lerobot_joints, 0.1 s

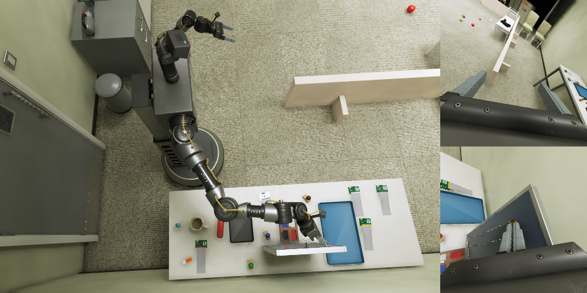R joints 75 69 -63 68 -40 -47 -136, 644 -783 447, 57 -68 -47, -8 -61 79, 2. L joints -24 33 56 135 -66 -18 -92, 396 485 329, 90 -11 -41, 0 -97 26, 110. Torso joints 873. Base. Camera 212 -706 1754, 2 31 -95, 99 -11 -2
{"right_j1.pos": 75.0, "right_j2.pos": 68.8, "right_j3.pos": -63.2, "right_j4.pos": 67.7, "right_j5.pos": -40.3, "right_j6.pos": -47.1, "right_j7.pos": -136.4, "right_grip.pos": 2, "left_j1.pos": -24.4, "left_j2.pos": 33.5, "left_j3.pos": 55.5, "left_j4.pos": 135.2, "left_j5.pos": -66.3, "left_j6.pos": -17.7, "left_j7.pos": -92.3, "left_grip.pos": 100, "t1.pos": 873.3, "forward.pos": 0.0, "left.pos": 0.0, "turn_left.pos": 0.0}

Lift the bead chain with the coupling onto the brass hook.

{"right_j1.pos": 74.5, "right_j2.pos": 69.1, "right_j3.pos": -63.4, "right_j4.pos": 68.2, "right_j5.pos": -40.1, "right_j6.pos": -47.1, "right_j7.pos": -136.1, "right_grip.pos": 0, "left_j1.pos": -24.5, "left_j2.pos": 33.4, "left_j3.pos": 55.6, "left_j4.pos": 135.3, "left_j5.pos": -66.2, "left_j6.pos": -17.7, "left_j7.pos": -92.4, "left_grip.pos": 100, "t1.pos": 873.4, "forward.pos": 0.0, "left.pos": 0.0, "turn_left.pos": 0.0}
